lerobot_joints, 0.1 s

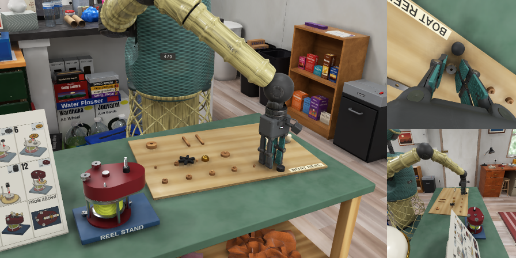R joints 115 -17 49 77 -48 -54 38, 682 331 29, 0 0 -100, 55 -84 0, 30. Torso joints 552. Camera 1755 49 631, -91 3 -42, 3 100 2
{"j1.pos": 114.6, "j2.pos": -17.1, "j3.pos": 48.9, "j4.pos": 77.1, "j5.pos": -48.3, "j6.pos": -54.2, "j7.pos": 38.0, "grip.pos": 27, "t1.pos": 552.0}

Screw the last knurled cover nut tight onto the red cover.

{"j1.pos": 114.6, "j2.pos": -17.2, "j3.pos": 48.9, "j4.pos": 77.2, "j5.pos": -48.3, "j6.pos": -54.2, "j7.pos": 38.0, "grip.pos": 7, "t1.pos": 551.9}
